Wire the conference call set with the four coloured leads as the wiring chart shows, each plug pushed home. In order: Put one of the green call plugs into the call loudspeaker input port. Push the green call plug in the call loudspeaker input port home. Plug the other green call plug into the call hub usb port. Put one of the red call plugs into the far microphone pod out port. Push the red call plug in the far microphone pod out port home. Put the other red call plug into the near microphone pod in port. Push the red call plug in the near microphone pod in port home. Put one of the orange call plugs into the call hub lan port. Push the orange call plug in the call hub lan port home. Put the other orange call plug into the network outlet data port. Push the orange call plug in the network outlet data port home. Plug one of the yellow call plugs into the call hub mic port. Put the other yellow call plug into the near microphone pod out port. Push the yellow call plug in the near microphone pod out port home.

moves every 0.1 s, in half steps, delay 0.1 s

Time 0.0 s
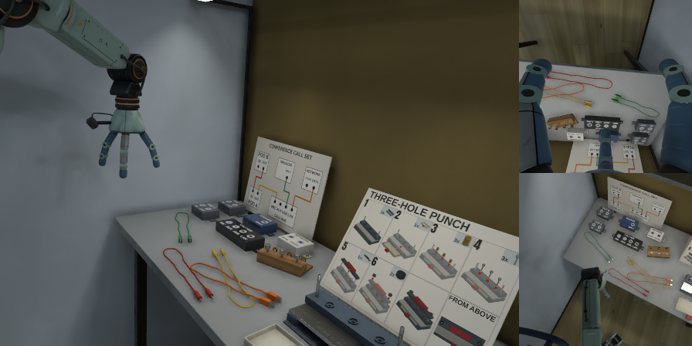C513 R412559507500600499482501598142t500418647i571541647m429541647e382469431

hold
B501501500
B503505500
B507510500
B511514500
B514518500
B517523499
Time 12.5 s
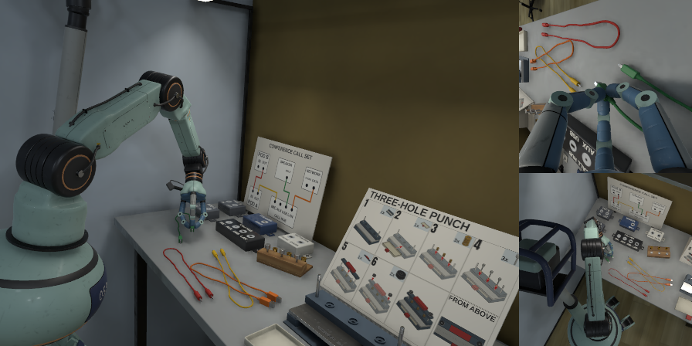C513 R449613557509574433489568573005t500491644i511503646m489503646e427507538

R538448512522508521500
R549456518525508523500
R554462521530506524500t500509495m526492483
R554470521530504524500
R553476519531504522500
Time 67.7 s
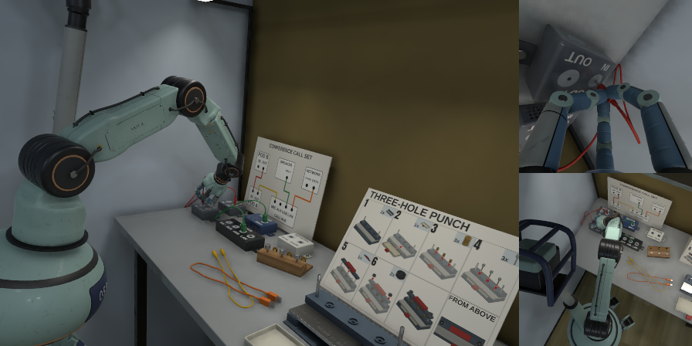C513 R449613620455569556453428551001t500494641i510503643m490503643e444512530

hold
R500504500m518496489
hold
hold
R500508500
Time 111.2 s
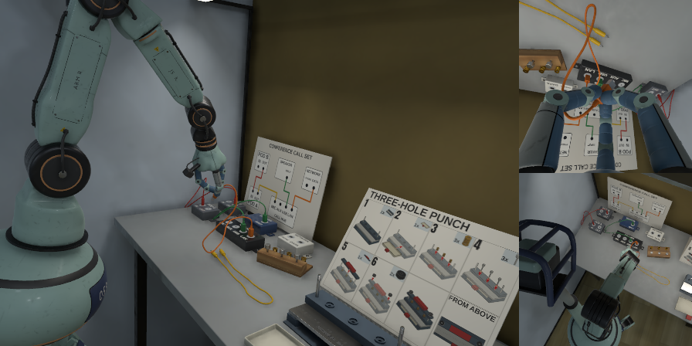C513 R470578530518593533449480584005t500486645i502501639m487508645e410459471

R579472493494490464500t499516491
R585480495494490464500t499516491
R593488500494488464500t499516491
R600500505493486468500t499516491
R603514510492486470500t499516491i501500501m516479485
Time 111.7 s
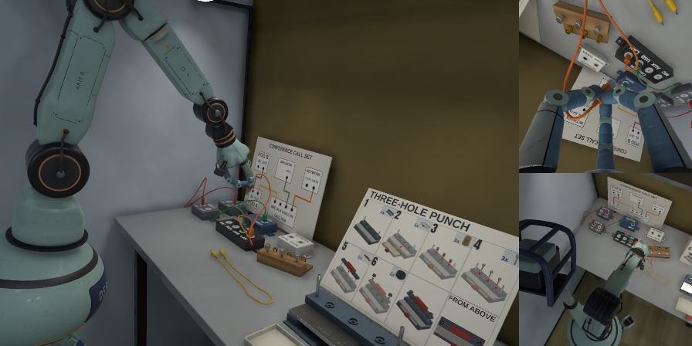C513 R494572530543584533437502578005t500486645i502501639m487508645e413460473

R599532517493484473500
R589548520494482478500
R583562525494480481500
R575572526496478485500
R569578530497478488500
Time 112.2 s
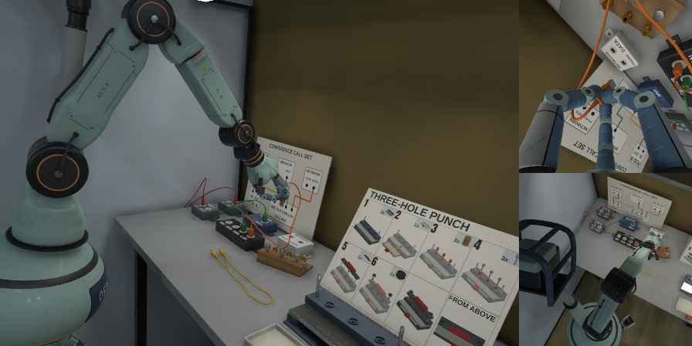C513 R518583537554576536427521565006t500486645i503501640m487508645e432469483

R567580531498478489500
R562586530500480490500t499516491m515480486
R551584525500484493500
R531570515500488497500
R514552505500494500500
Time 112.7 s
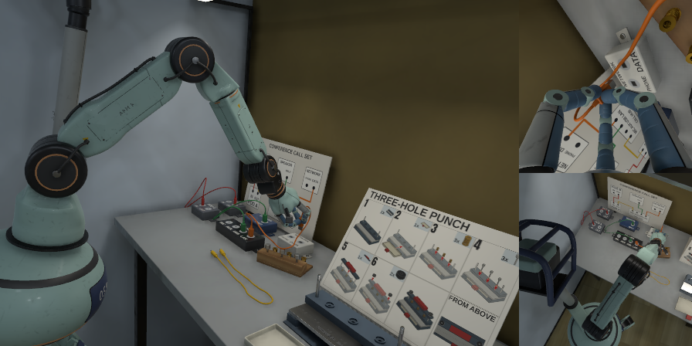C513 R534606545552573545418528549006t500486645i503501640m487508645e456491492

R504528501500498500500
Rt499511494i506503503m511485491
Rt499511494
Rt499512494i497499498m513486491
Rt500507496i499501499m507491495
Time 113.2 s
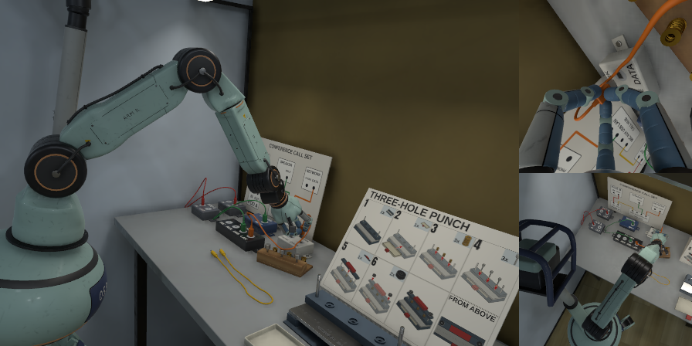C513 R535609545551573546417528549009t500485645i508503643m487508645e458493493

hold
hold
R494478495
R485454489
R479430485
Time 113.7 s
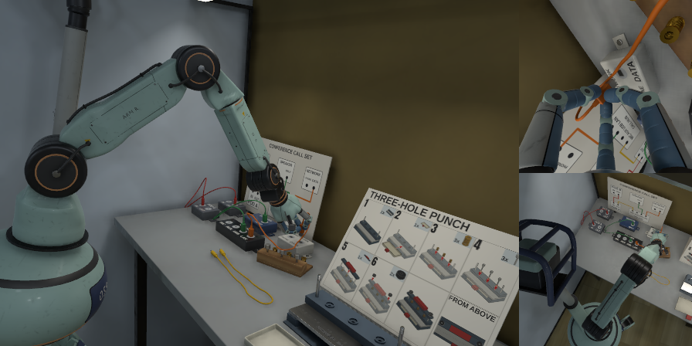C513 R534606544551573546417528549009t500485645i506503641m487509646e457492492

R476416482
R476402482t500509497i499499500m508490495
R478396486t500510495i497498498m509488493
R483404493t499512494i495497497m511487492
R489410502t499513493i493496496m513485490
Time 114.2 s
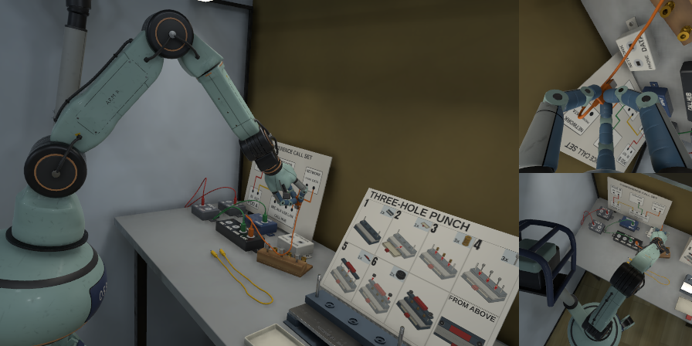C513 R528579540551572546417528549007t500486645i503502640m487509646e439473483

R493424507t499514493m515484489
R494442508t499513493i498499499m513485490
R495464506t499511494i501501501m511486491
R498484503t499512494i501500500
Rt499514493i498498499m513484489
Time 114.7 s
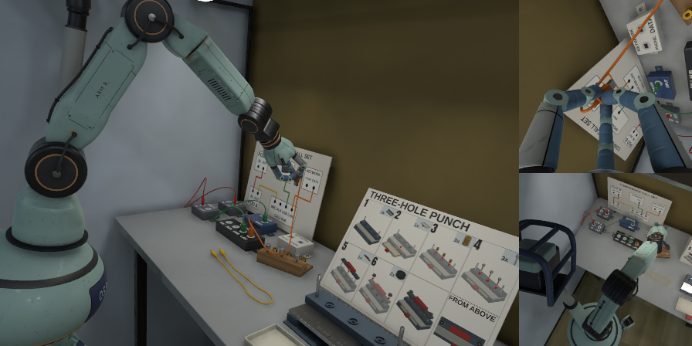C513 R526566542551573546417528549006t500486645i502501639m487509646e432468481

Rt499515492i496497497m515483488
Rt499516491i495496496m516482487
R494502495500498500500t499516491
R483502486500494500500t499516491i495497497
R468506472500488500500
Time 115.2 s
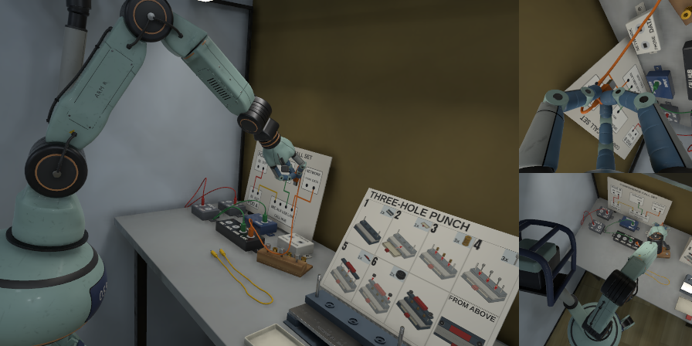C513 R524566540550573547416528547005t500486645i501500638m487508646e431468480

R455508460500482500500t499516491i497498498
R440510450500476500500
R430516443500472500500
R425520444500472500500
R421524448499472502500
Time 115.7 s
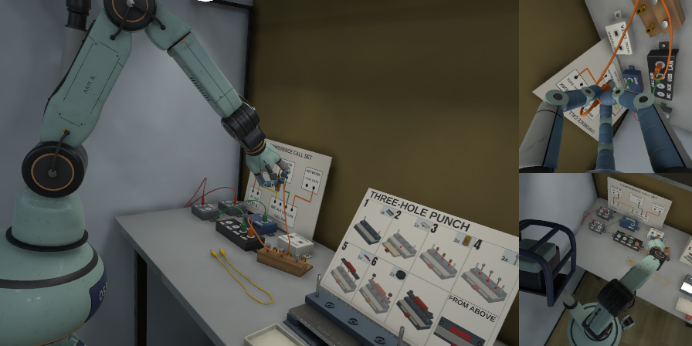C513 R507569527539572557408528528005t500486645i501500638m487508646e424463473

R415528457499470502500
R413532470499470502500
R412536496499470502500t499517490i498499499m516481486
R415536523499470502500
R431530534499474502500
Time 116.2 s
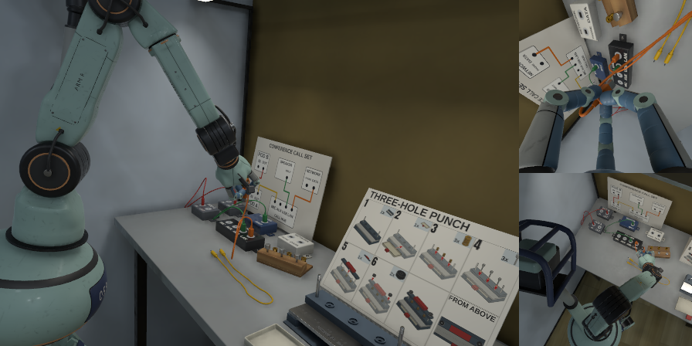C513 R484577523523572565404528502004t500486645i501500638m487508646e420462470

R452520529499482502500
R476510517500490500500t499515492i500500501m514482488
R490504507t499513493i503501502m512483489
Rt499512494i505502504m511485491
Rt499512494
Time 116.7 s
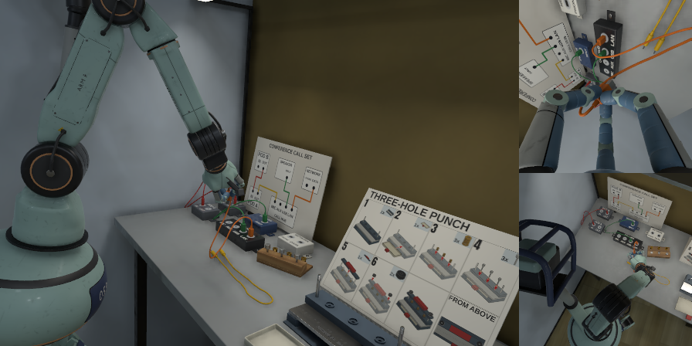C513 R477580528517572567404528493005t500486645i502501639m487508646e421462471

Rt499512494i502501502
Rt499511495i497499498m511487492
Rt500507497i500501500m507491495
hold
Ri502502501
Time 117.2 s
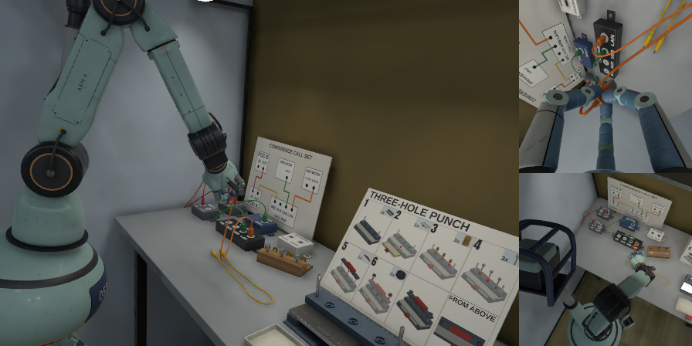C513 R477580528517572567404528493007t500485645i504502641m487509646e421462471

hold
hold
hold
hold
hold
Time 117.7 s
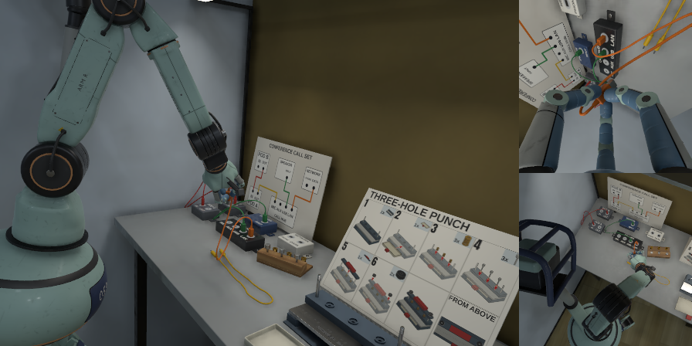C513 R477580528517572567404528493009t500485645i506503642m487509646e421462471

hold
hold
hold
hold
hold
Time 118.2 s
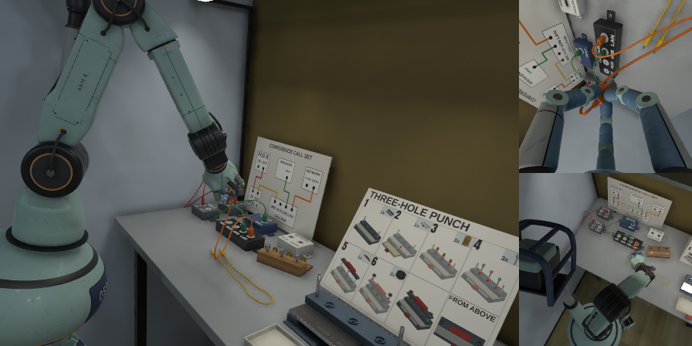C513 R477580528517572567404528493009t500485645i506503642m487509646e421462471

R495494511501496498500
R489488526502492497500
R483478544502490494500
R477470560504488491500
R471462575505486489500
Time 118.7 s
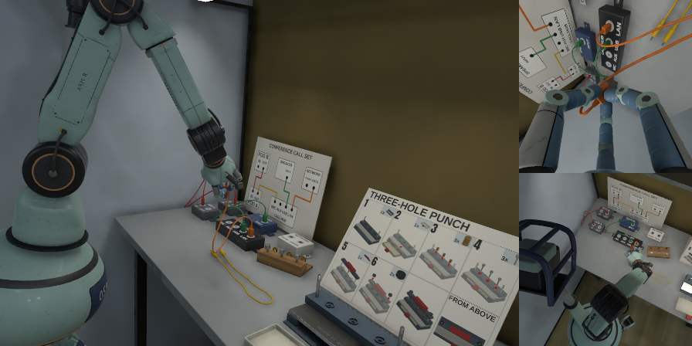C513 R473576537515571569406533487009t500485645i506503642m487509646e418461472

R467458584505486486500t500509496i499499499m507490495
R469456588508486486500t500510495i497498498m509488494
R472458591508488486500t500512493i495497496m511487492
R482460590507492487500t500513492i493496495m513485490
R491460592508494489500t500514492i493496495m515484488
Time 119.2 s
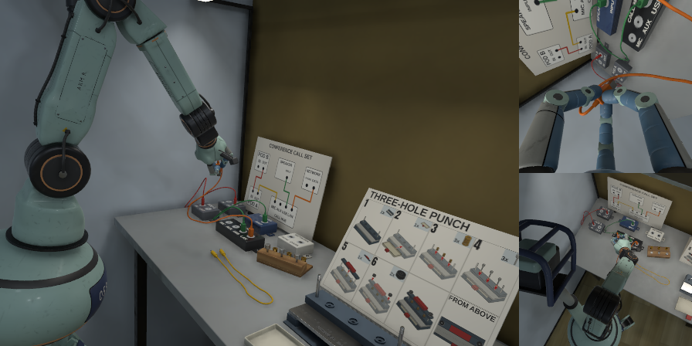C513 R466566558515566574413544479006t500486645i503501639m487509646e413460473

R503464596510496490500t499515491m517482486
R517468593509500491500i495497497
R532472589509504491500
R547478583507508493500
R561488576506514495500
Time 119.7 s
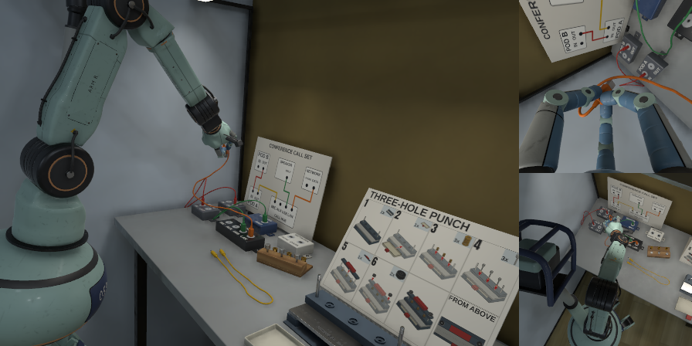C513 R470557584521559578417553482004t500486644i501500638m487509646e416462482

R573500563507516497500
R585518539504520501500
R592534512500524503500t499516491i496498498
R591544487499526504500
R587550469498526506500
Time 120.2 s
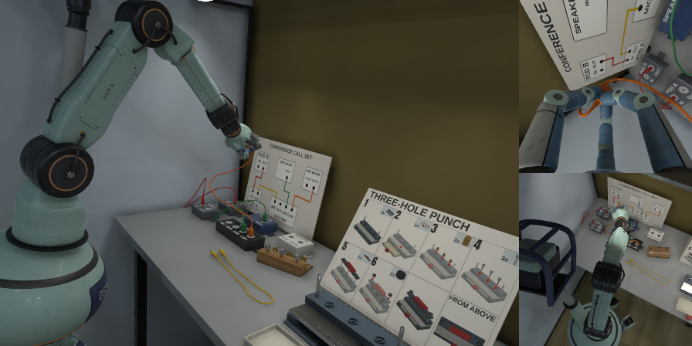C513 R491561595534558574415553498004t500486644i501500639m487509646e427470494

R579556458499526509500
R572556455499526509500
R554544462498520506500
R534528473499512504500
R515512486t499514493i500499500m513483489
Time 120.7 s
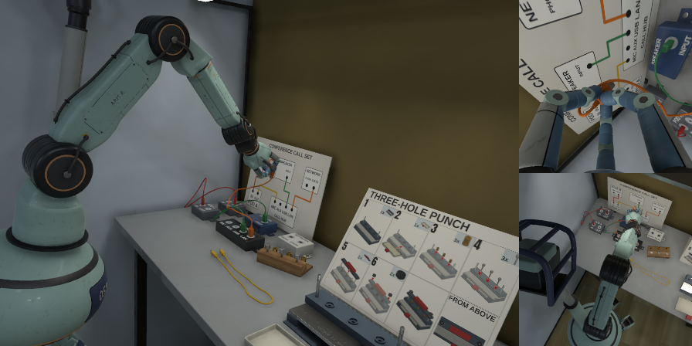C513 R509574585544561566413547514004t500486644i501500639m487509646e436477498

R506504495500504500500t499511495i504502503m510485492
Rt499511494
Rt499512494
Ri497499498m512486491
R501500498t500507497i501501501m507491495
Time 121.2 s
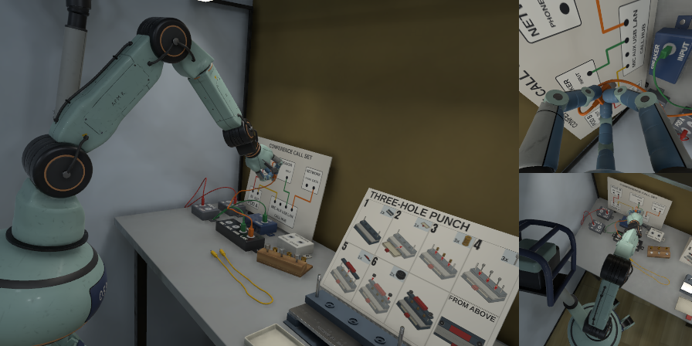C513 R511575584545562565413546517007t500486645i505502641m487509646e438478498

R502498494502504504500
R505498489506510509500t500508496i502501501m508490494
R510496483509516514500t500507496m507490495
R515494476513522517500i501501500
R519494470514524518500
